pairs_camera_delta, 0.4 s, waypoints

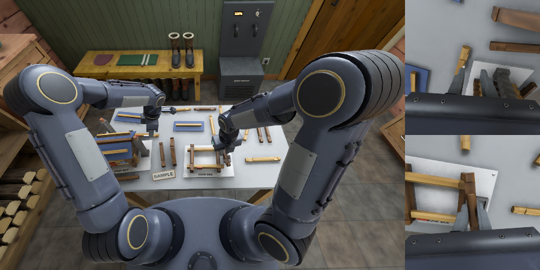R 94 76 699, 0 55 83, 97 -22 14, 16. L -246 -14 758, -29 59 76, 22 81 -54, 29. Base. Camera 692, 0 -55 -83

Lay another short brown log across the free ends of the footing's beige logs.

R: position x=-22 y=+10 z=+1 rotation rx=-0.1 ry=+6.7 rz=+10.5 grip=-16 | L: position x=-32 y=-8 z=+24 rotation rx=+0.0 ry=+4.7 rz=+12.4 | base forward=+0 left=+0 turn_left=+0.0
